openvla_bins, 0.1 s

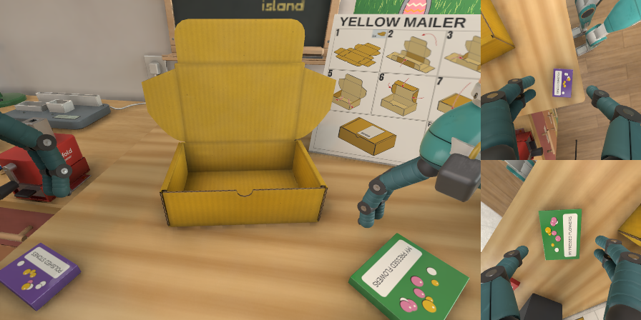R 194 89 239, 0 85 53, -59 -43 69, 104, tips 0 -60 146, 12 61 147, -12 61 147. L -231 50 227, 23 87 43, -43 49 -76, 80, tips 0 49 145, 12 -48 147, -12 -48 147. Base. Head 0 32. Camera 267, 0 -85 -53

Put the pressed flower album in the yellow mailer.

128 133 131 128 128 128 195 128 128 128 128 128 128 128 128 128 128 128 128 128 128 128 162 128 128 128 128 128 128 128 128 128 128 128 128 128 128
